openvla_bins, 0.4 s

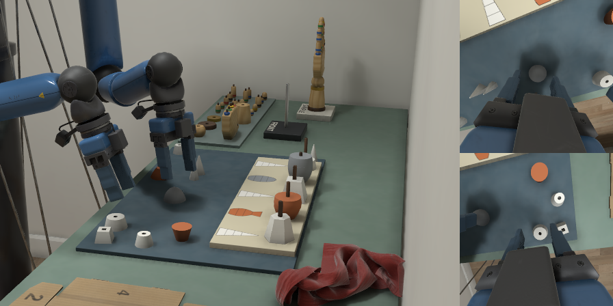R -218 72 1425, 35 91 23, -22 31 -92, 55. L -114 37 1571, 12 97 21, -67 24 -71, 63. Base. Camera 1382, 1 -95 -32

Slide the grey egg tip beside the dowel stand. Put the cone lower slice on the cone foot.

121 128 128 127 129 127 150 123 129 127 128 129 129 171 128 128 128
